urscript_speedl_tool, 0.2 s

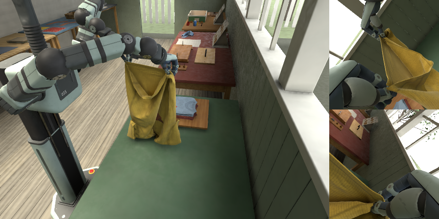R 14 369 796, 17 97 19, 59 -25 77, 0, tips 13 34 106, 19 44 106, 3 41 107, -11 38 102. L -180 365 898, 18 98 -4, -96 18 23, 0, tips 12 -43 103, 18 -40 105, 4 -39 105, -10 -39 103. Base. Camera 1610, -1 58 82, 100 2 0

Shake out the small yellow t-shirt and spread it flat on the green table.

speedl(in_tool([-0.025, -0.081, 0.077, 0.06, 0.00, 0.06]), a=5) # right
rq_move(255) # right
set_thumb([0.000, 0.000, 0.000]) # right
set_index([0.000, 0.000, 0.000]) # right
set_middle([0.000, 0.000, 0.000]) # right
set_ring([0.000, 0.000, 0.000]) # right
speedl(in_tool([0.054, 0.018, 0.094, -0.05, 0.02, 0.19]), a=5) # left
rq_move(255) # left
set_thumb([0.000, 0.000, 0.000]) # left
set_index([0.000, 0.000, 0.000]) # left
set_middle([0.000, 0.000, 0.000]) # left
set_ring([0.000, 0.000, 0.000]) # left
set_base([0.000, 0.000, 0.00])
